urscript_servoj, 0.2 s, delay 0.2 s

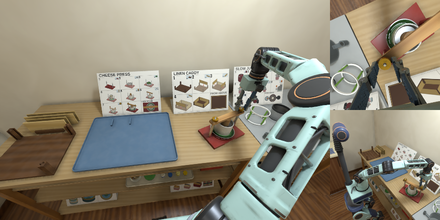R joints 62 52 54 60 140 -84 168, 524 -376 178, 0 -1 -100, 9 100 -1, 39. Torso joints 284. Base. Head -7 40. Camera 5 125 631, 77 -9 -64, -12 -99 0
servoj([1.0778, 0.9075, 0.9371, 1.0436, 2.4427, -1.4721, 2.9334])
rq_move(184)
set_torso([0.284])
set_base([0.000, 0.000, 0.0000])
set_head([-0.1213, 0.6900])

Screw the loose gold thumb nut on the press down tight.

servoj([1.1118, 0.9470, 1.0408, 1.0461, 2.3570, -1.5057, 2.2584])
rq_move(178)
